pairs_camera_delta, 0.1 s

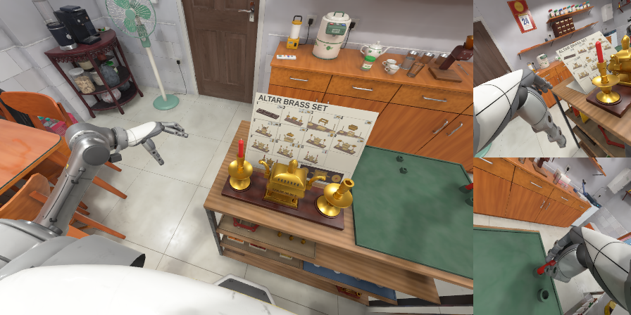R 880 77 662, 0 63 78, 85 -41 33, 8, tips 17 38 134, 25 61 135, 7 64 135, -11 43 67. L -219 -32 637, 44 47 77, -55 81 -18, 104, tips 9 10 133, 25 -112 135, 6 -113 135, -11 -113 131. Base. Camera 651, 0 -63 -78

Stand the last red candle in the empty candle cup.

R: position x=+1 y=-2 z=-3 grip=-8 thumb thumb_x=+0 thumb_y=+6 thumb_z=-2 index index_x=-1 index_y=-3 index_z=-1 middle middle_x=+0 middle_y=-4 middle_z=-1 ring ring_x=+0 ring_y=+0 ring_z=-3 | L: position x=+0 y=+0 z=+0 rotation rx=+0.0 ry=+0.1 rz=+0.0 | base forward=+0 left=+0 turn_left=+0.0
